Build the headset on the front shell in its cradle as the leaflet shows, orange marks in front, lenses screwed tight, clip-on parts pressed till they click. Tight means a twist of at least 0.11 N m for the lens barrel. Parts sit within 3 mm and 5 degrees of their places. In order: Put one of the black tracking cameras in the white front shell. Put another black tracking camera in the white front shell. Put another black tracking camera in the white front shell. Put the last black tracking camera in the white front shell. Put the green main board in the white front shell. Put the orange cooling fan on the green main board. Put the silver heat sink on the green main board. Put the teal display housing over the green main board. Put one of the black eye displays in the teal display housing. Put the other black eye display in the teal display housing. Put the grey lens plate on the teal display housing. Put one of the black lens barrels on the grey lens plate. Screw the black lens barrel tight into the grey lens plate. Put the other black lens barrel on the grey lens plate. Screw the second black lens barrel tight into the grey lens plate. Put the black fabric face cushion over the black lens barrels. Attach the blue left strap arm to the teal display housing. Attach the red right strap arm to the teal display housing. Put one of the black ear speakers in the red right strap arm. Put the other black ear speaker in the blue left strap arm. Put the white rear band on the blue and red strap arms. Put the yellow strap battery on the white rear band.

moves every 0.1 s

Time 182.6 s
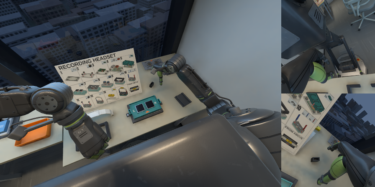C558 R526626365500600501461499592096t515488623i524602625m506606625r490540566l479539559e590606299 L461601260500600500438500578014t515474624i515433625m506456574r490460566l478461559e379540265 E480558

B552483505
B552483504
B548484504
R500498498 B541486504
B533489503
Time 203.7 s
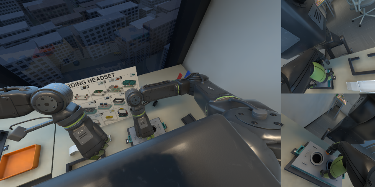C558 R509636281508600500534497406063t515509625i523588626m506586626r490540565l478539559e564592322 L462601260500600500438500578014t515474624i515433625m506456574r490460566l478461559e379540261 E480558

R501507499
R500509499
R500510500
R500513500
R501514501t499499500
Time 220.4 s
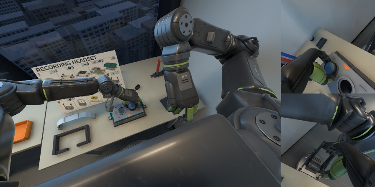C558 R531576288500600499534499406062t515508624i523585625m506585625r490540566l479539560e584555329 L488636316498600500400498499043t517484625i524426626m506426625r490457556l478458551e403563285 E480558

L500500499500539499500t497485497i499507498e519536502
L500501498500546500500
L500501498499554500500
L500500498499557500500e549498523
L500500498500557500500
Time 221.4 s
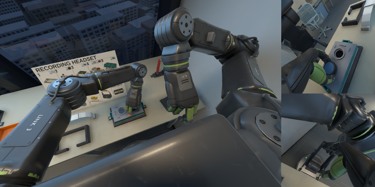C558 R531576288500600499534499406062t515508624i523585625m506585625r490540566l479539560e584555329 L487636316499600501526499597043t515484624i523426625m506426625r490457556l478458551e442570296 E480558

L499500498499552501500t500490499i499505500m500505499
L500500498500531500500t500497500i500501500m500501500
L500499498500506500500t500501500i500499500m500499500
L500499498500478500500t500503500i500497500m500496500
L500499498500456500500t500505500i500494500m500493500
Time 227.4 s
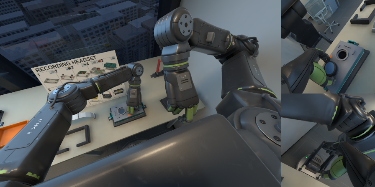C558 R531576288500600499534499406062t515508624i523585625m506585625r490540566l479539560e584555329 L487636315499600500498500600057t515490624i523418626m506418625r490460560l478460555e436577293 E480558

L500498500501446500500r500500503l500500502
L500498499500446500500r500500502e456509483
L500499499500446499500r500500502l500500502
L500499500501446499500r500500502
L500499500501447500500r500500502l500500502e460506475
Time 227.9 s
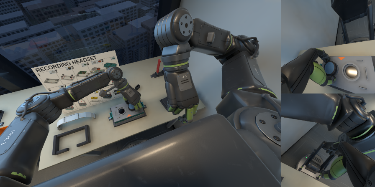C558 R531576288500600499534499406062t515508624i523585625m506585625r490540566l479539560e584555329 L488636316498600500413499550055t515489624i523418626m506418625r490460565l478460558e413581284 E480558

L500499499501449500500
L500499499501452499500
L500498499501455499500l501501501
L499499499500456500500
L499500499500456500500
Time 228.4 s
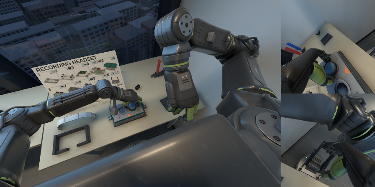C558 R531576288500600499534499406062t515508624i523585625m506585625r490540566l479539560e584555329 L488636316498600500407498464055t515489624i523418626m506418625r490460566l479461560e400583273 E480558

L500500499500455500500
L500499500501452500500
L499499500501448500500
L499499500501446500500
L499499500501446501500t500498500i500501500m500501500
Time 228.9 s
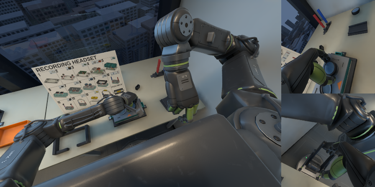C558 R531576288500600499534499406062t515508624i523585625m506585625r490540566l479539560e584555329 L488636317500600500473500404055t515489624i523418626m506418625r490460566l479461560e409599267 E480558

L499500499500459501500t500495500i500505500m500505500
L499501498500481501500t500495500
L499501499t500495500i500505500m500505500
Lt500501500i500505500m500505500
Lt500501500i500505500m500505500
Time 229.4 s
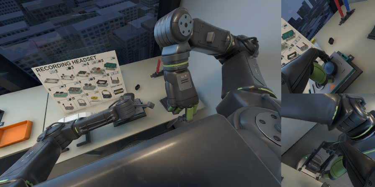C558 R531576288500600499534499406062t515508624i523585625m506585625r490540566l479539560e584555329 L487636317499600500509500400046t515486624i523424626m506425625r490460566l479461560e419605267 E480558

Li500505500m500505500
Lt500495500i500501500m500501500
Lt501489499i500503499m500502499r500500498l500500498
L500499498500505500500t501483498i500505499m500505498r500500497l501500497
L500500498500525500500i500506499m500506498e476486501
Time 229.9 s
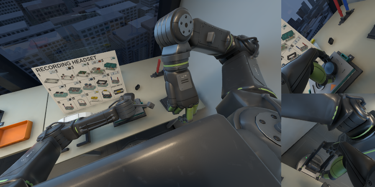C558 R531576288500600499534499406062t515508624i523585625m506585625r490540566l479539560e584555329 L487636317499600500506500400044t515485624i524426625m506426625r490460564l479461558e418605268 E480558

L500500499500545500500t501484498i499508499m500508498r500500497l501500497
L499499499499553500500r500500497
L500499498499553499500r500500497l500500497
L500500498500550499500t500485498i499509498r500500497
L500499498500547499500
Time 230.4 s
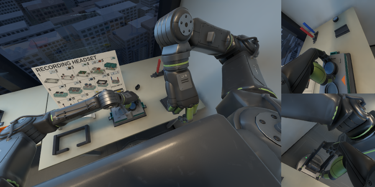C558 R531576288500600499534499406062t515508624i523585625m506585625r490540566l479539560e584555329 L488637316498600500431499427043t516484624i524426626m506426625r491460561l479461554e401589270 E480558

L500499498499545500500r500499497l500499498e494464520
L499499499499543500500
L499499499500543499500
L499499499500544499500i499508499r499499499l500499499
L500499498500546500500
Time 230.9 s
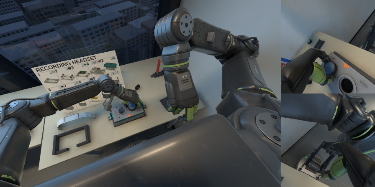C558 R531576288500600499534499406062t515508624i523585625m506585625r490540566l479539560e584555329 L488637316498600500401498510043t515484624i524426625m506426625r490459557l479460552e404578280 E480558

L500499498499550500500
L500499498499553500500r500499499l500499499
L500499498500554500500e545491524
L499499497500555500500
L499500497500555500500
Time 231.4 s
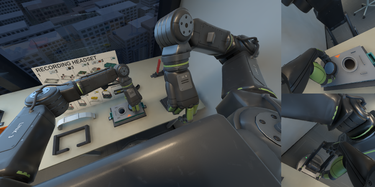C558 R531576288500600499534499406062t515508624i523585625m506585625r490540566l479539560e584555329 L488637315499600500453500588043t515485624i524427626m506427625r490458556l478458551e425575291 E480558

L499500498500555500500e544488514
L498499498500554500500
L498499499500554501500
L498500499500555501500e528499502
L499500499501554500500t500486498i499507499m500506498r500499500
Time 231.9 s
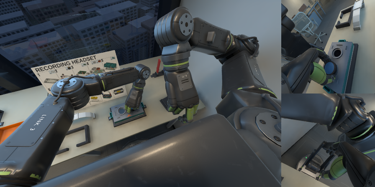C558 R531576288500600499534499406062t515508624i523585625m506585625r490540566l479539560e584555329 L487636315499600499551501586043t516485624i524427626m506427625r490458556l478458551e444571296 E480558

L499499499501536500500t500494499i500503499m500503499
Lt500501500i500499500m500499500r500501500
L500498499500485500500t500503500i500497500m500497500r500501500
L500498499501460500500t500504500i500495500m500495500
L500499499501448500500t500505500i500492500m500492500r500500503l500501503
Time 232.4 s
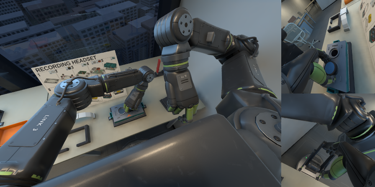C558 R531576288500600499534499406062t515508624i523585625m506585625r490540566l479539560e583555329 L487636315499600500554500584049t516488624i524423626m506423625r490458556l478458551e444572296 E480558

L500499499500446500500t499501500i500494500m500494500r500501503
L499499499500446500500i500497500m500497500r500501507l501502506
L499499499501446500500l500501504e463512489
L500499499501446500500t500499500i500501500l500500503
L500499499501446500500r500500502l500500502
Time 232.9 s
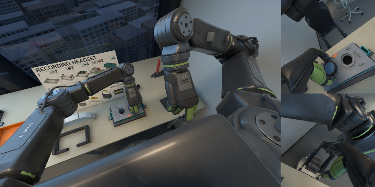C558 R531576288500600499534499406062t515508624i523585625m506585625r490540566l479539560e584555329 L487636315499600500465499594056t515489624i524418626m506418625r490459563l478460557e427580290 E480558

L500499500500446500500r500500502e457513477
L500499500501446500500
L500499500501447500500l501500501
L500499499501448499500r500500501
L500499499501450499500
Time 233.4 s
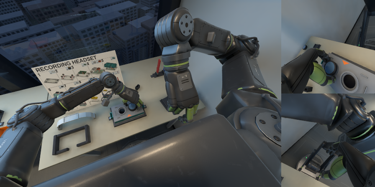C558 R531576288500600499534499406062t515508624i523585625m506585625r490540566l479539560e584555329 L488636316498600500401498510055t515489624i524418626m506418625r490459566l479461559e406586276 E480558

L499499499501452499500e483513476
L499499499501452500500
L500499499500451500500
L500499500500450500500
L499500500501448500500
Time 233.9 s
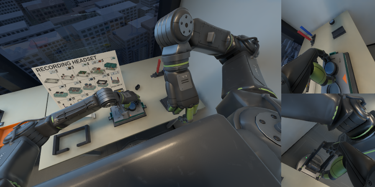C558 R531576288500600499534499406062t515508624i523585625m506585625r490540566l479539560e584555329 L488636316499600499431499427055t515489624i524418626m506418625r490459566l479460559e404596266 E480558

L499500500501446501500
L499500499500446501500
L499499499500452501500t500495500i500505500m500505500
L499500499501472501500
L499501499500491501500t500495500i500505500m500505500
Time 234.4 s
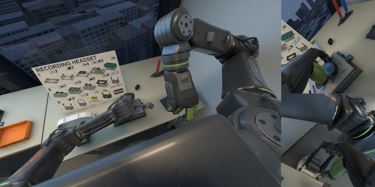C558 R531576288500600499534499406062t515508624i523585625m506585625r490540566l479539560e584555329 L487636317500600500507500400051t515487625i524421626m506420626r490459566l479460559e422610263 E480558

L499501499t500501500i500506500m500505500
Li500506500m500505500
Li500501500m500505500
Lt500497500i500502500m500501500
L500500498500507500500t501490499i499504499m500502499r500500499l500500499
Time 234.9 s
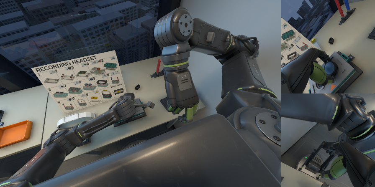C558 R531576288500600499534499406062t515508624i523585625m506585625r490540566l479539560e584555329 L487636317499600500510500400046t515487625i524426626m506427626r490459566l479460559e422610263 E480558

L500500498500528500500t501485498i499507498m500504498r500500497l500500497
L500500498500546500500t501484498i499508498m500506498
L500500499500553500500t501484498i499509498m500508498r500500497e457469506
L500499499499554500500t500485498r500500497l501499498
L500499498499552499500l501499498
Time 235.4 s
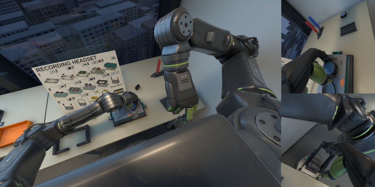C558 R531576288500600499534499406062t515508624i523585625m506585625r490540566l479539560e584555329 L488637317498600500437498423043t515485624i524426625m506427625r490460562l479460556e405598266 E480558

L500499498499550499500r500500497l500500498
L500499498500549499500i499509499l500500498
L500499498500548499500t501485498r499500497l500500498
L499499498499548499500
L499499498499550500500r500499498l500499498
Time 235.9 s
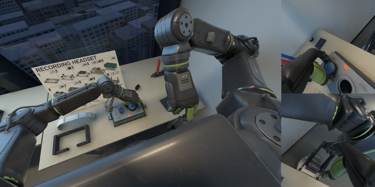C558 R531576288500600499534499406062t515508624i523585625m506585625r490540566l479539560e584555329 L488637316498600500400498504043t515485624i524427626m506427625r490460558l479460553e404585276 E480558

L499499498500553500500
L499499498500554500500
L499499498500554500500r499499499e543487528
L499499498500555500500e545481527
L499499498500555500500
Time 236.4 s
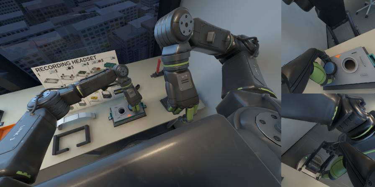C558 R531576288500600499534499406062t515508624i523585625m506585625r490540566l479539560e584555329 L488637315499600500450499587043t515485624i524427626m506427625r490458556l478459551e425578290 E480558

L499500498500554500500r500498499e544485516
L499500498500554500500
L498499499500554501500
L499500499500554501500
L499500499500554500500t501485498m500506498
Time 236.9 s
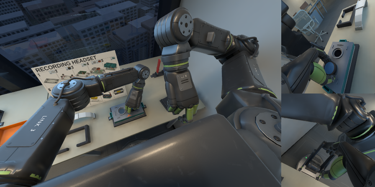C558 R531576288500600499534499406062t515508624i523585625m506585625r490540566l479539560e584555329 L487637315499600500539500592043t515485624i524427626m506427625r490457556l478459551e444572296 E480558

L499499499500541500500t500493499i500504499m500503499e510497501
L499499499500518500500t500501500i500499500m500499500
L500498499500490500500t500502500i500498500m500498500
L500498498500464500500t500504500i500496500m500496500
L500498498500450500500t500506500i500491500m500492500r500502502l500501502
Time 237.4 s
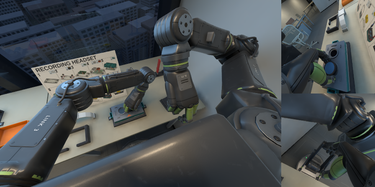C558 R531576288500600499534499406062t515508624i523585625m506585625r490540566l479539560e583555329 L487636315499600500558501582048t515488624i524424626m506424625r490457556l478459551e445573296 E480558

L500499499501446500500t500504500i500493500m500494500r500501504l500501503e478511495
L500499499501446500500t500499500i499496500r500502507l501503504
L500499499501446499500i499500500l501501505e463504493
L500499499501446499500r500500503
L500498500501447500500r500500502l500500503
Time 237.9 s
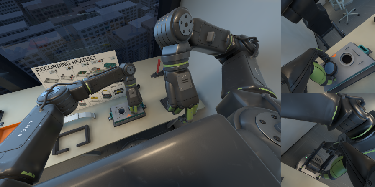C558 R531576288500600499534499406062t515508624i523585625m506585625r490540566l479539560e584555329 L487636315498600500461499592056t515489624i523418626m507418625r490459563l479461557e427578291 E480558

L500499499500447500500r500501503
L500499499501446499500l500500502
L500499500501447499500
L499499500501448499500
L499499499501449500500
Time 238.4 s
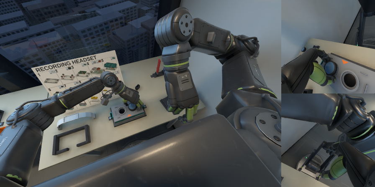C558 R531576288500600499534499406062t515508624i523585625m506585625r490540566l479539560e584555329 L488636316498600500401498516055t515489624i523418626m507418625r490460566l479461559e406584278 E480558

L500499498500451500500e485524470
L500499499500451499500e500541466
L499500500501449500500
L499500500501448500500
L499499500501447500500
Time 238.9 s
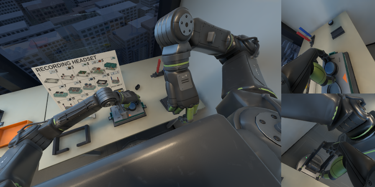C558 R531576288500600499534499406062t515508624i523585625m506585625r490540566l479539560e584555329 L488636316499600500423499437055t515489624i523418626m507418625r490460566l479461560e405600263 E480558

L499500499500453500500t500495500i500504500m500505500
L500500499500473501500
L500501499500491501500t500495500i500505500m500505500
Lt500501500i500505500m500505500
Li500506500m500505500
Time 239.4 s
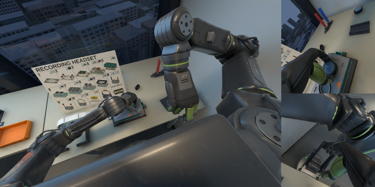C558 R531576288500600499534499406062t515508624i523585625m506585625r490540566l479539560e584555329 L487637317499600500467500406046t515485624i523423626m506424625r490460566l479461560e413608260 E480558

Li500503500m500501500
Lt501494499i500502499m500501499
L500499498500503501500t501488499i500504499m500504499r500500497l500500498
L500500498500522501500t501484498i500507498m500506498l501500497
L500500498499544500500t501486498m500507498r500500497
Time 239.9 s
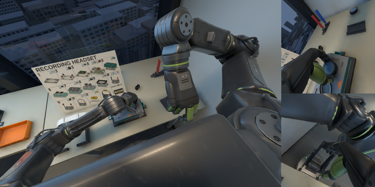C558 R531576288500600499534499406062t515508624i523585625m506585625r490540566l479539560e584555329 L488637316498600500461499408044t515485624i524425625m507426625r490460564l478461558e410605261 E480558

L499499499499553499500t501485498i499509499m500508498r500500497l501499497
L500499499499552499500r500500497
L500499498500550499500t500486498r500500497l500500498e496475521
L500499498500550499500r500500497l500500498
L500499498499552500500
